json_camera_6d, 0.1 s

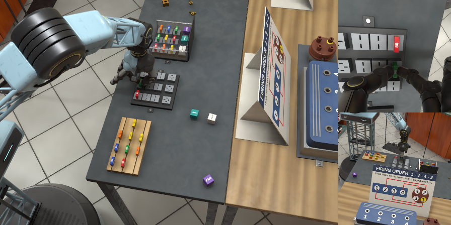R -113 -128 1395, -3 50 87, -98 -19 8, 2, tips 0 -13 174, 30 107 171, 0 13 176, -30 97 176. Camera 1177, -5 -52 -85
{"arm": {"position": [-0.113, -0.128, 1.395], "rotation": [-0.202, 0.847, -0.492, -0.979, -0.188, 0.078], "gripper": 0.002, "thumb": [0.000, -0.013, 0.174], "index": [0.030, 0.107, 0.171], "middle": [0.000, 0.013, 0.176], "ring": [-0.030, 0.097, 0.176]}}

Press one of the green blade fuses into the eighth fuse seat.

{"arm": {"position": [-0.112, -0.128, 1.394], "rotation": [-0.203, 0.846, -0.493, -0.979, -0.189, 0.078], "gripper": 0.000, "thumb": [0.000, -0.010, 0.173], "index": [0.030, 0.107, 0.171], "middle": [0.000, 0.008, 0.175], "ring": [-0.030, 0.097, 0.176]}}
